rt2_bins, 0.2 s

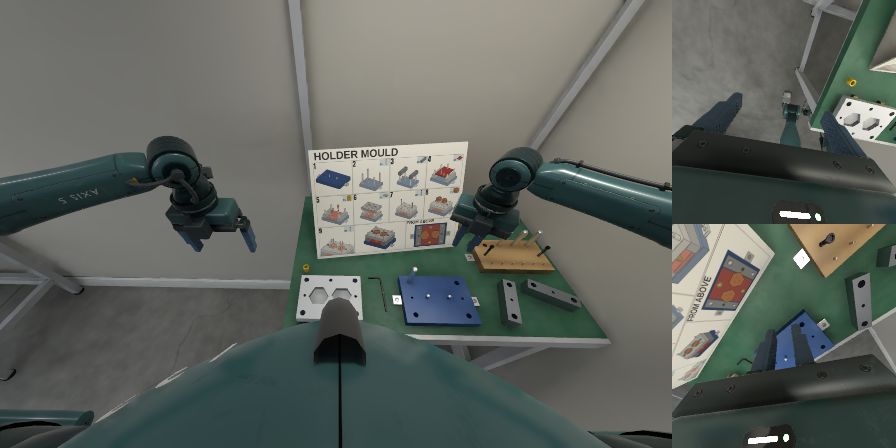R 439 -302 125, 0 0 -100, -51 -86 0, 22. L 400 248 160, 0 0 -100, 0 -100 0, 110. Base. Camera 108 1 556, 67 1 -74, 1 -100 0

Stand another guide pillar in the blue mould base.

0 142 96 125 128 128 128 204 128 128 128 128 128 128 0 128 128 128
